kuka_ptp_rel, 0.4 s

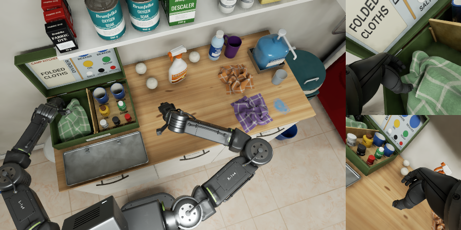R joints 96 74 -96 130 59 -63 55, 474 -246 1082, 4 1 -100, 99 15 4, 53, tips 13 7 105, 18 72 106, 3 72 105, -11 73 102, -24 74 92. L joints 81 32 -98 59 65 -45 41, 705 231 957, 0 0 -100, -100 -1 0, 44, tips 12 -11 104, 18 -68 105, 3 -68 105, -11 -68 102, -23 -70 91. Torso joints 795. Base. Camera 97 -165 2077, 35 -11 -93, -28 -96 1

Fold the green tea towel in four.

R: GRIP(52.8)
L: PTP_REL {A1 -0.73, A2 -0.25, A3 0.11, A4 -0.72, A5 -0.22, A6 0.66, A7 -0.19}
L: GRIP(44.0)
